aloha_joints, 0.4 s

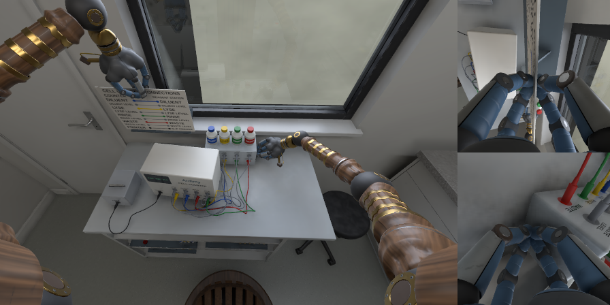R joints 40 56 -89 52 110 -50 -62, 837 -180 881, 24 68 -70, 49 53 69, 2, tips 0 -15 181, 7 -3 178, -4 7 177, -14 -3 181. L joints 57 89 -71 103 83 -97 -93, 741 338 1361, 27 -1 -96, 70 69 19, 2, tips 0 12 177, 10 0 178, 1 -10 178, -10 1 178. Torso joints 516. Base. Head 0 50. Camera 117 -4 1756, 64 0 -77, 0 -100 0
[1.001, 1.561, -1.244, 1.795, 1.441, -1.684, -1.620, 0.01, 0.000, 0.012, 0.177, 0.010, 0.000, 0.178, 0.001, -0.010, 0.178, -0.010, 0.001, 0.178, 0.699, 0.969, -1.560, 0.914, 1.912, -0.874, -1.089, 0.01, 0.000, -0.015, 0.181, 0.007, -0.003, 0.178, -0.004, 0.007, 0.177, -0.014, -0.003, 0.181, 0.516, 0.000, 0.000, 0.000, 0.001, 0.874]

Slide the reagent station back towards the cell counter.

[1.009, 1.559, -1.241, 1.799, 1.438, -1.680, -1.623, 0.00, 0.006, -0.011, 0.161, -0.031, 0.014, 0.139, -0.009, 0.033, 0.137, 0.024, -0.018, 0.150, 0.680, 0.957, -1.570, 0.950, 1.891, -0.847, -1.048, 0.03, 0.000, -0.010, 0.179, 0.019, 0.010, 0.182, 0.013, 0.018, 0.182, -0.009, 0.000, 0.179, 0.516, 0.000, 0.000, 0.000, 0.002, 0.874]
